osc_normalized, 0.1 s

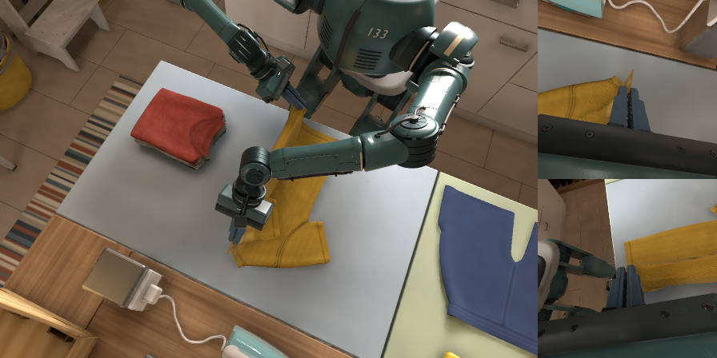R 292 -11 124, -21 72 -66, 96 28 0, 2. L 664 101 118, 51 14 -85, 27 -96 1, 4. Base. Camera 780 275 978, -30 -23 -93, -65 76 2

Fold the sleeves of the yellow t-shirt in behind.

[0.011, -0.051, -0.041, 0.000, 0.000, 0.000, 1.00, 0.011, -0.053, -0.044, 0.000, 0.000, 0.000, 0.95, 0.000, 0.000, 0.000]
